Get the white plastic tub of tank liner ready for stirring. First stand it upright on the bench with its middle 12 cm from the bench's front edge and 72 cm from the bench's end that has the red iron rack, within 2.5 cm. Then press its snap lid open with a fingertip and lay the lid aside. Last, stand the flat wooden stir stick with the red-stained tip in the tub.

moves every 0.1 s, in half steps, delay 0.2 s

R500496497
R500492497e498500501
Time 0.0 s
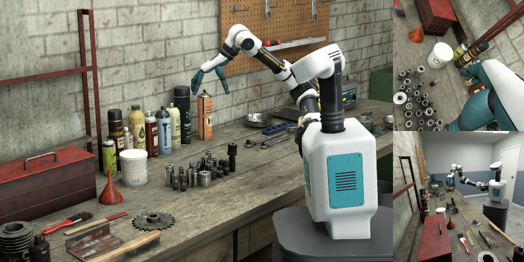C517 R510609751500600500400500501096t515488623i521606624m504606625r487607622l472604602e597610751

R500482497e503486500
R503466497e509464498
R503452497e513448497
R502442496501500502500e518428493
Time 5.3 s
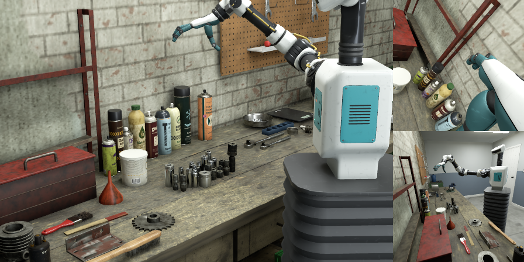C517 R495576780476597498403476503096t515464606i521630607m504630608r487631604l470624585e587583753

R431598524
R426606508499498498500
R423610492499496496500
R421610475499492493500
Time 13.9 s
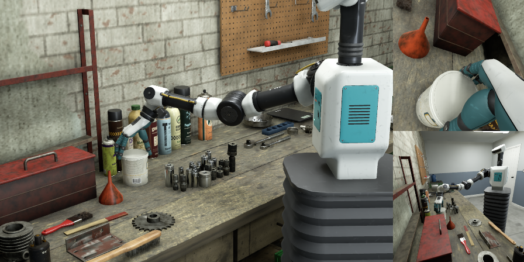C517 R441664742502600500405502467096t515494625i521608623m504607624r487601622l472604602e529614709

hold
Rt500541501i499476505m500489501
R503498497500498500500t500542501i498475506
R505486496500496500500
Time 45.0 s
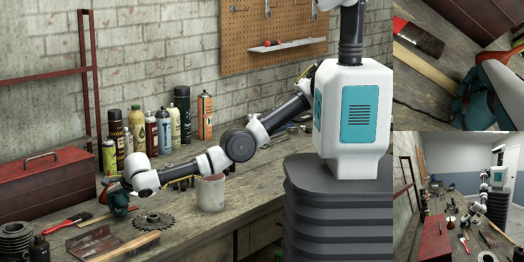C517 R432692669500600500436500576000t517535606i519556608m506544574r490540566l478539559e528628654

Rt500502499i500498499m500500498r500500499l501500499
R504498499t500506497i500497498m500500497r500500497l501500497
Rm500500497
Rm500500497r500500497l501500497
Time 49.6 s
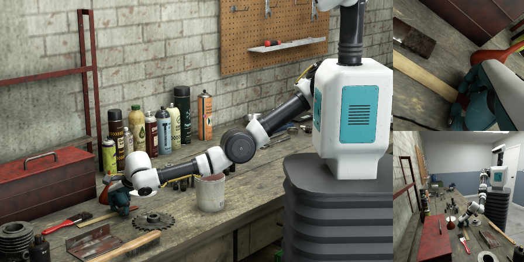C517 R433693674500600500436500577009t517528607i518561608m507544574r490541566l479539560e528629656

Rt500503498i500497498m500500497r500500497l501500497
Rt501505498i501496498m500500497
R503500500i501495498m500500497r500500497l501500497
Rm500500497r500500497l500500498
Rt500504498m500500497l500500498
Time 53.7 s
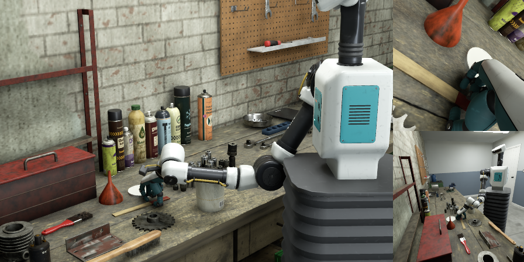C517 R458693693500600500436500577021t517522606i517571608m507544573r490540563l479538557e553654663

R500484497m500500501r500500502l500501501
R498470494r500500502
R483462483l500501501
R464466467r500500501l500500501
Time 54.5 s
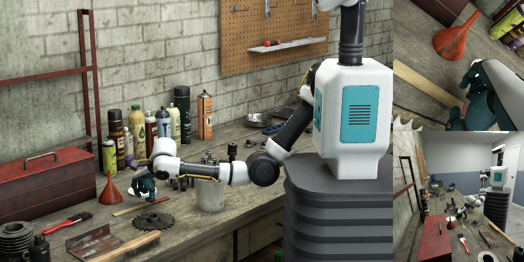C517 R449687685500600500436500577020t517523606i517571608m506544574r490540566l478539559e544647659

R442496450500500500500
R454494461
R470496473
hold
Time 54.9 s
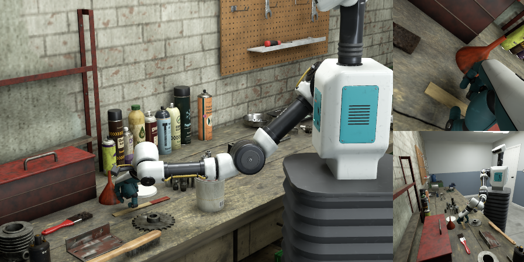C517 R437687676501600500436500577020t517523606i517571608m506544574r490540566l478539559e533635656

hold
hold
hold
R503512497500502500500
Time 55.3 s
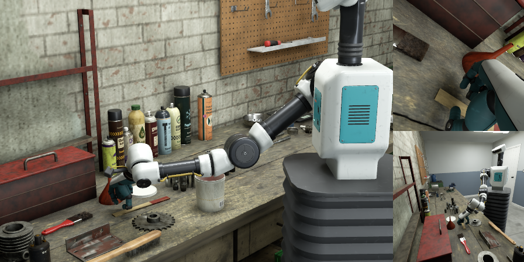C517 R435687675501600500436500577020t517523606i517571608m506544574r490540566l478539559e531633655

R504526499
R504530499500502500500
R503522500
R502510499
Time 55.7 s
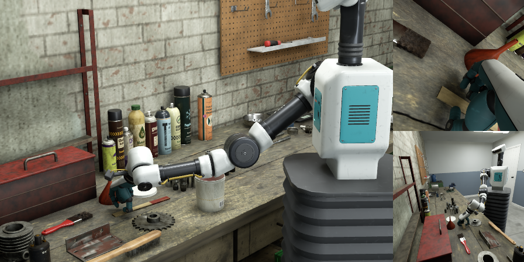C517 R435691675501600500437501578020t517523606i517571608m506544574r490540566l478539559e531633656

hold
hold
hold
hold
R503498497
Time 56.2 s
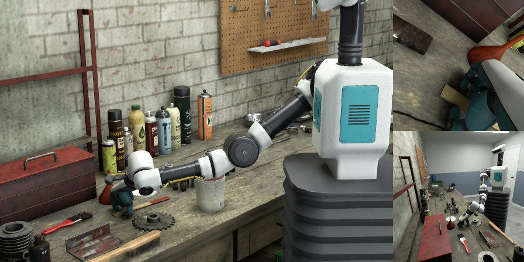C517 R435693675501600500437500578020t517523606i517571608m506544574r490540566l478539559e530632656

hold
R503500497
R502500499
R502500499500502500500i500499500
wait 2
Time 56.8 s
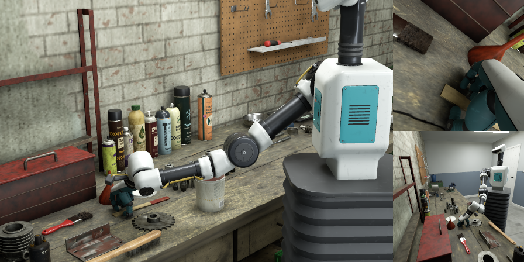C517 R435693675500600500437500578020t517523606i517571607m506544574r490540566l478539559e530632656

hold
Rt500505500i500495500
hold
hold
Rt501502500i501496501
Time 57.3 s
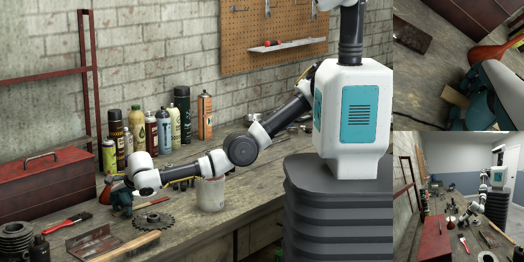C517 R435693675500600500438500579016t517525606i517568607m506544574r490540566l478539559e530632656

Ri501496501
Rt500502500i500496501
R503500497t500503500i500495500
Rt500500499i500499500
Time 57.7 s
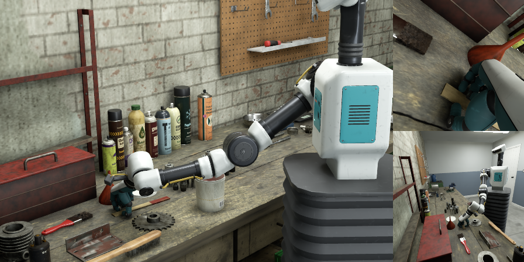C517 R435693675500600500438500579010t518529607i518563608m506544574r490540566l478539559e530632656

Rt500502499i500498499m500500499r500500499l501501499
Rt500503498i500497498m500500497r500500497l501500497
R503498497i501496499l501500497
Rt501504499m500500497r500500497
Ri501495498m500500497r500500497l500500498
Rm500500497l500500498
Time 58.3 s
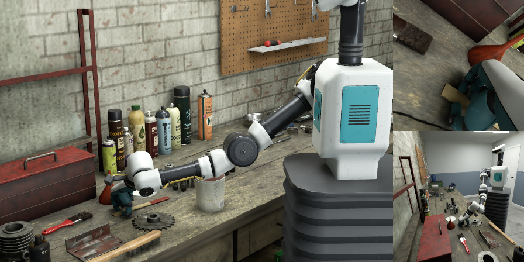C517 R435693675500600500438500578009t517530606i518563608m507544571r490540563l479539557e530632656

Rt500504498m500500497r500500497l500501498
R502494499
R502482499m500500497r500501497l500501498
R502464499502500499500
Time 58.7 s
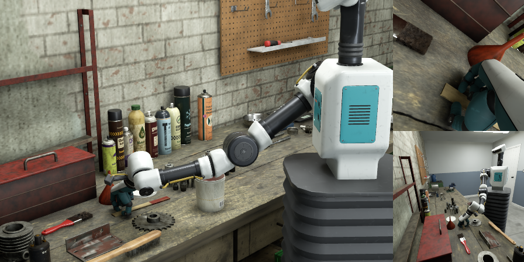C517 R435693675501600500438501578009t518530606i518563608m507544567r490540560l479540554e530632656

R502442499i501494498m500500497l500501498
R503424500500502500500r499501498
R504408505491506502500
R505396506481510503500m500501499l500501499
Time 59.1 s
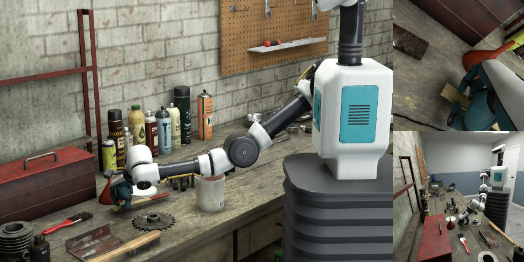C517 R435684675501600500438501579009t518530607i518563608m507544564r490541557l478541552e531632655

R509392511471514506500m500501499r500502499
R513396512465514509500
R519404516462516514500
R521414519463516515500
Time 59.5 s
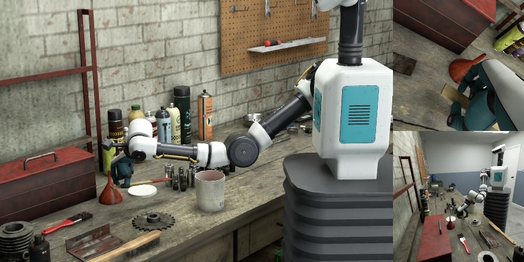C517 R436665676496599484445511582009t518530607i518563608m507545563r490543556l478542551e530632657

R525422520466516519500
R527428522464514520500
R528434521464510520500
R530440519462504517500
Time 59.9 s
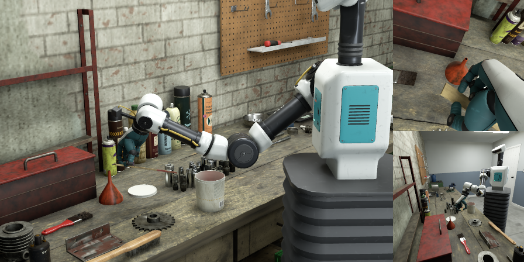C517 R439650679482591462451525583009t518530607i518563608m507545563r490543556l478542551e532636663

R531448515460496515500
R532454510461490512500
R531462503462482511500
R529466497465478509500
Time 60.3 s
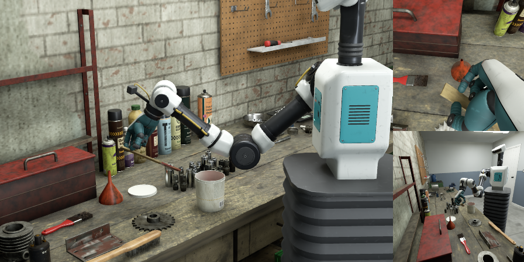C517 R444640682473576441447540575009t518530607i518563608m507545563r490543556l478542551e535640675

R530470493467472507500
R531470490470470507500
R534470487469468510500
R536468487471468512500
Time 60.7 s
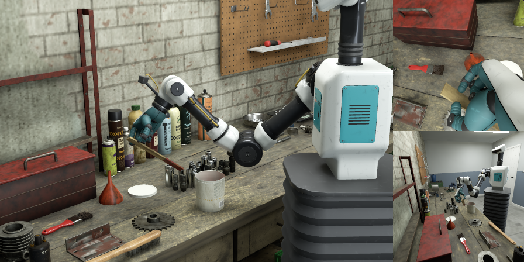C517 R450634680481560422434551556009t518530607i518563608m507545563r490543556l478542551e540641690

R547468484475468514500
R554462480477468517500
R563460475480466522500
R570458474481466524500
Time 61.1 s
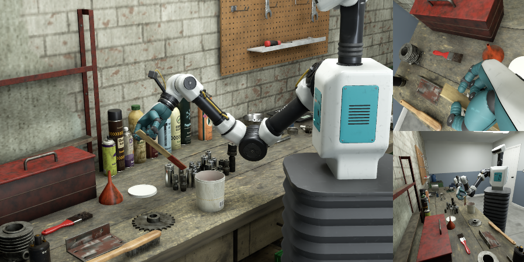C517 R458628677494545411421552532009t518530607i518563608m507545563r490543556l478542551e547642704

R574460476482468526500
R578460478482468526500
R583462480482470526500
R585462480482470526500
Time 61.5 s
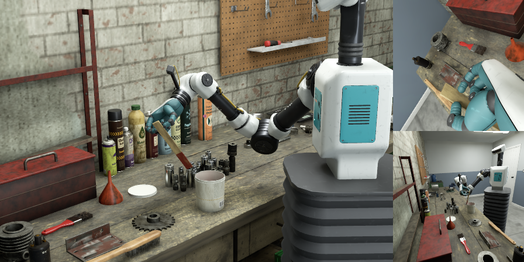C517 R473620673507535406409540508009t518530607i518563608m507545563r490543556l478542551e560640720

R585464480484472524500
R583464480484474521500
R574468485485480516500
R561472488485488510500
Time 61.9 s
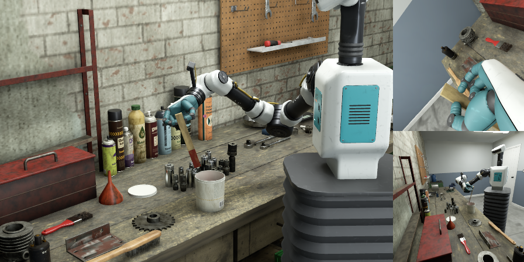C517 R489614669520527406404526487009t518530607i518563608m507545563r490543556l478542551e575628737

R535482491490494506500
hold
hold
hold
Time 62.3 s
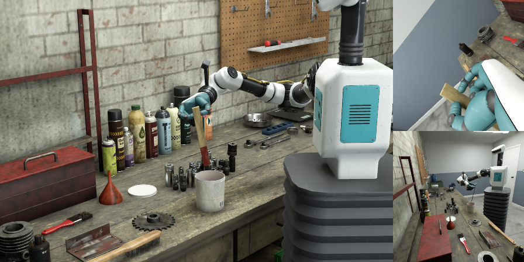C517 R498610668524522405404520480009t518530607i518563608m507545563r490543556l478542551e584614747

hold
hold
hold
R497498497
hold
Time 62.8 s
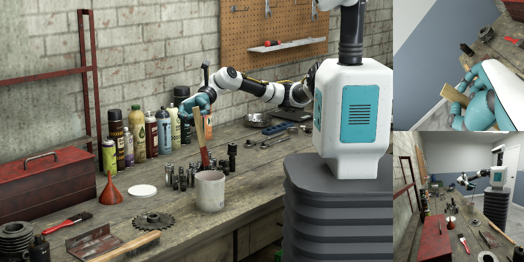C517 R497610668524521405404520480009t518530607i518563608m507545563r490543556l478542551e583615746

hold
R499498496
Rt500503499i501494497
hold
R503512500
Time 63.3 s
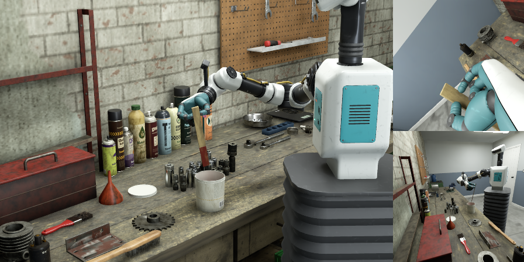C517 R497610668524521405404520480009t518530607i518563608m507545563r490543556l478542551e583615746

R509538511
R511566519
R512588524
R510598518499500498500
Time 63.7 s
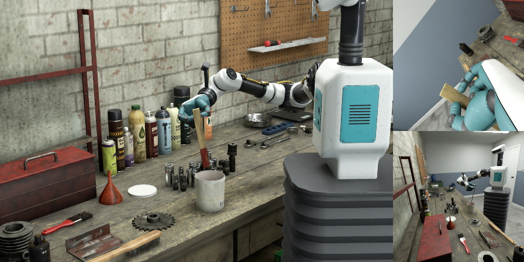C517 R498615669524521405404520480009t518530607i518562608m507545563r490543556l478542551e586613748

R506600510
R503592500
R500580497
R499564496
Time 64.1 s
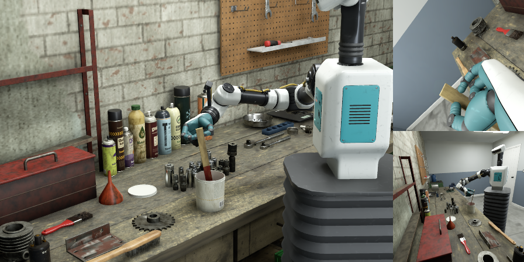C517 R500633673524520405404520480009t518530607i518562608m507545563r490543556l478542551e590622743

R500548497503500500500
R500530497
R500512497
hold
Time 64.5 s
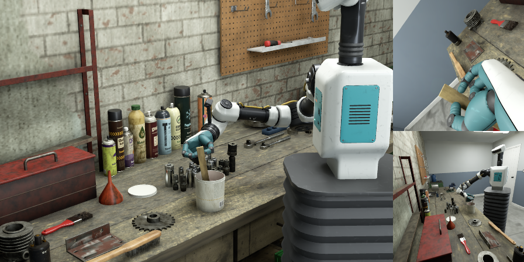C517 R500645673524521405404520480009t518530607i518562608m507545563r490543556l478542551e592631738

hold
hold
Rt499504498
Rt499502499i500498499
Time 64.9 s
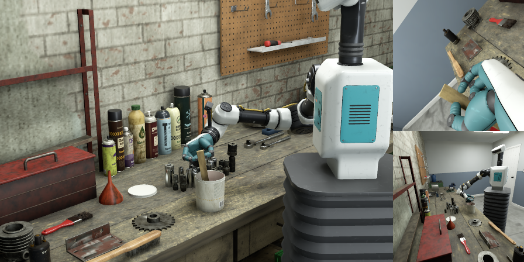C517 R500646673524521405404520480009t518530607i518562608m507545563r490543556l478542551e592632738

Rt500499500i500501500
Rt501497500i500502500
Rt500495501i499505500
Rt499490501i499512500m500499503r500498502l500499502
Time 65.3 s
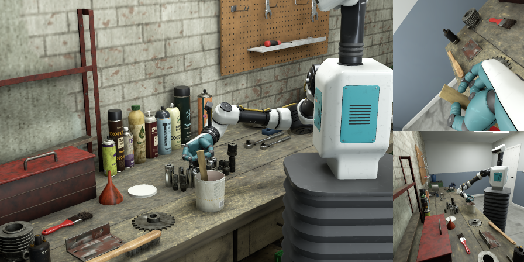C517 R500646673524521405404520480010t517529607i518562608m507545563r490543556l478542551e592632738

Rt498488501i498515501m500500506r500499504l500499503
Rt498490500m500500506r500498507l501498506
Rt499495500m500500506l500499504
Rm500499505r500500504l500500503
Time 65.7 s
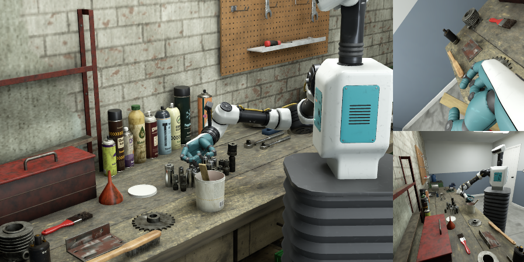C517 R500646673524521405404520480028t516517608i516576608m507544567r490542559l478541553e592632738

Rm500499504r500500502l500500502
R500496497r500500502
hold
Rr500500502l501500501
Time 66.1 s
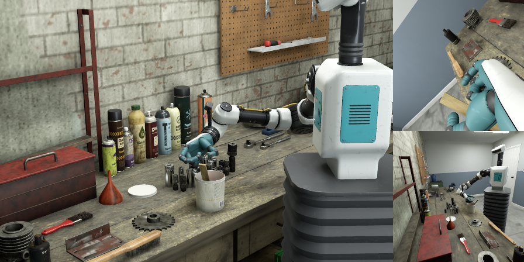C517 R500646673524521405404520480032t516514608i516579609m507543573r490541564l478540558e592632738

R500496497r500499501
R498492504503500500500
R495486515507500502500l500499501
R491478529511498501500
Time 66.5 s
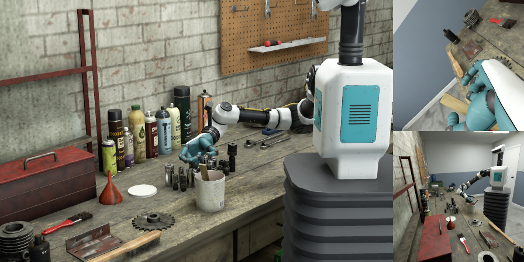C517 R500646673524521405404520480032t516514608i516579609m507543574r490540566l479540559e592631738

R487472540516498500500
R485466550517496499500
R483462557517498499500
R484462558516498497500
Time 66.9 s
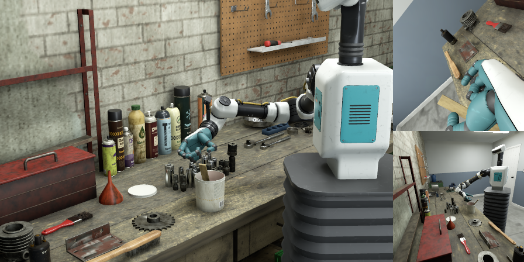C517 R498642679525529408404521481032t516514608i516579609m507543574r490540566l478539560e589623743

R484462555512500495500
R490472540507500496500
R494484521
hold
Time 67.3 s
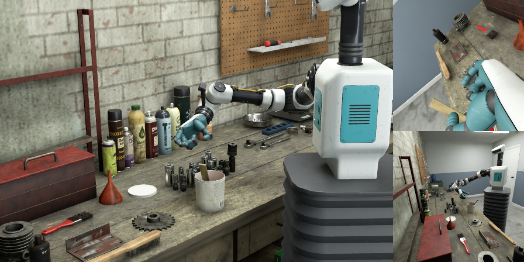C517 R495636690526536411405525482032t516514608i516579609m507543574r490540566l478539560e586615747

hold
hold
hold
hold
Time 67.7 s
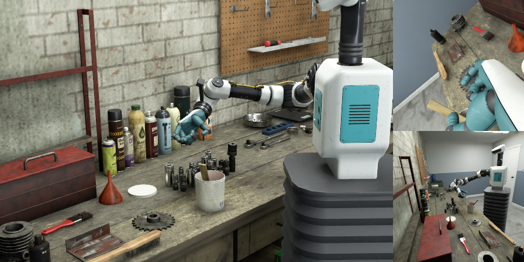C517 R495635692527537411405526482032t516514608i516579609m507543574r490540566l478539560e586614747

hold
hold
hold
hold
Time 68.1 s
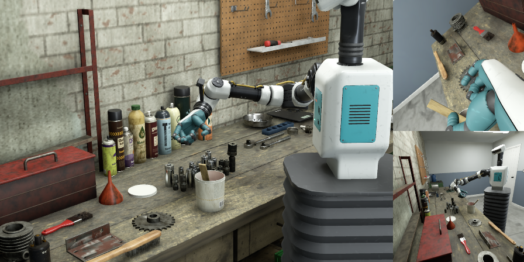C517 R495635692527537411405526482032t516514608i516579609m507543574r490540566l478539560e586614747

hold
hold
hold
hold
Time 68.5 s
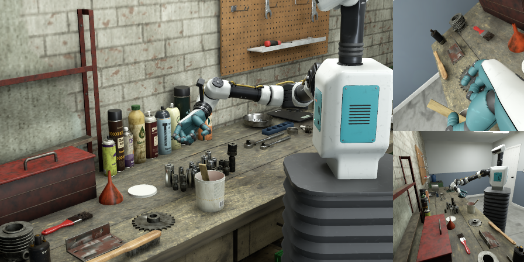C517 R495635692527537411405526482032t516514608i516579609m507543574r490540566l478539560e586615747

hold
hold
hold
hold
